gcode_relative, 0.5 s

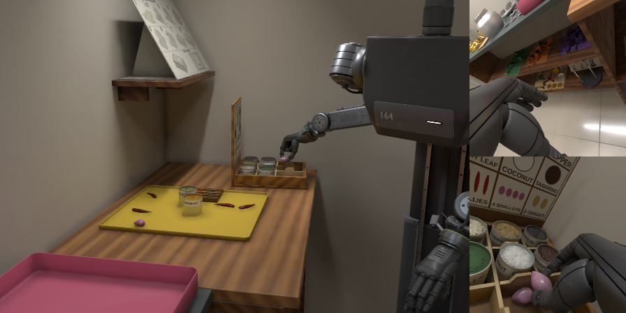R -141 -633 82, 25 -21 -94, -5 -98 21, 10, tips 12 23 105, 13 55 106, 6 37 55, -9 35 50, -18 34 45. L 267 150 4, 0 0 -100, -98 18 0, 81, tips 13 10 103, 18 -89 104, 3 -90 105, -11 -90 102, -24 -88 86. Base. Camera 1141 583 521, -63 -74 -24, -76 65 0

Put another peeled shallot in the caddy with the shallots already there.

T1 G91 G1 X2.0 Y0.2 Z-22.5 A0.0 B0.0 C0.0 S0.0
